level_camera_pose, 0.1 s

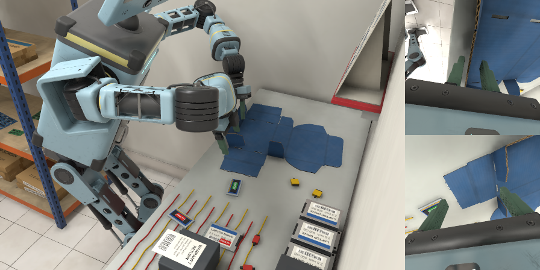R 92 702 991, 27 96 12, 40 -22 89, 100. L 140 758 1231, 10 93 -36, 88 -25 -40, 30. Base. Camera 806, 0 57 82, 100 1 0
R523676498527596512540478589100 L535689558510593464588475460030 B500500500

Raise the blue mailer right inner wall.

R519686496527596511540478589100 L535690558510593464588475460000
